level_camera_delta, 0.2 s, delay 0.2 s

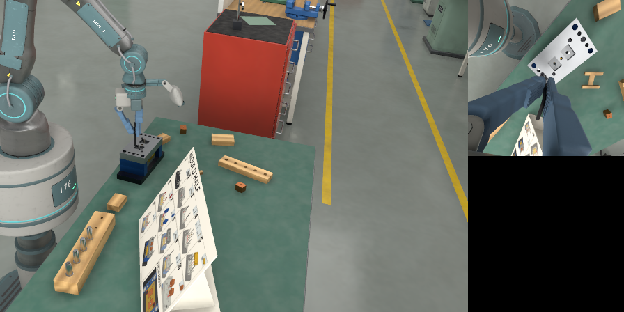R -245 749 1283, 0 100 0, 96 0 27, 4. Base. Camera 924, 6 53 84, 99 -11 0

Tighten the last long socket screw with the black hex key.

R520499534506432502496 B500500500
